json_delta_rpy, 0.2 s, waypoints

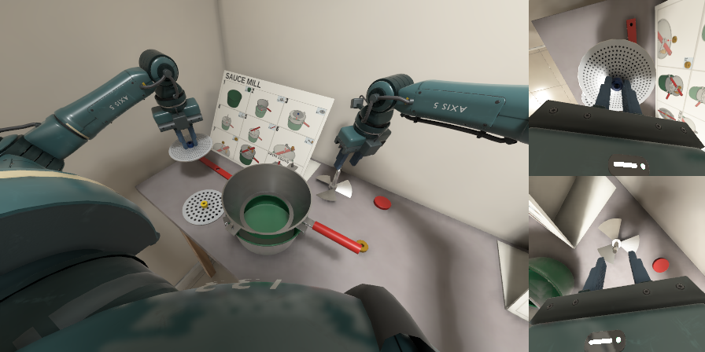R 567 25 129, 13 12 -98, 71 -71 1, 41. L 416 459 147, 9 3 -100, 82 -57 6, 19. Base. Camera 101 38 478, 63 33 -70, 47 -88 0

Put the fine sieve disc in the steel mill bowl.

{"right": {"position": {"x": 0.6, "y": -0.4, "z": 0.4}, "rotation": {"roll": 0.1, "pitch": 0.5, "yaw": -0.2}}, "left": {"position": {"x": 1.1, "y": -46.7, "z": 27.6}, "rotation": {"roll": 0.5, "pitch": -1.8, "yaw": -9.5}, "grip": 0.00}, "base": {"forward": -0.6, "left": -0.1, "turn_left": 0.0}}
